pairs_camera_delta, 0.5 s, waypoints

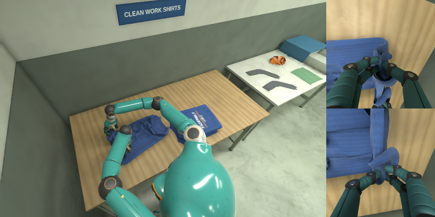R -377 169 1120, -22 67 70, -79 30 -53, 1, tips 0 -6 144, 12 15 144, -12 9 147. L -263 279 1018, -23 66 72, -80 29 -53, 1, tips 0 10 144, 12 -10 145, -12 -7 146. Base. Camera 1099, 4 -64 -76

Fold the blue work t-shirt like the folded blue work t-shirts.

R: position x=+0 y=+0 z=+0 grip=-1 thumb thumb_x=+0 thumb_y=+25 thumb_z=-15 index index_x=+0 index_y=-13 index_z=-5 middle middle_x=+0 middle_y=-24 middle_z=-12 | L: position x=+0 y=+0 z=+0 rotation rx=+0.0 ry=+0.0 rz=+0.0 grip=-1 thumb thumb_x=+0 thumb_y=-25 thumb_z=-16 index index_x=+0 index_y=+16 index_z=-8 middle middle_x=+0 middle_y=+22 middle_z=-12 | base forward=-77 left=-79 turn_left=+0.0
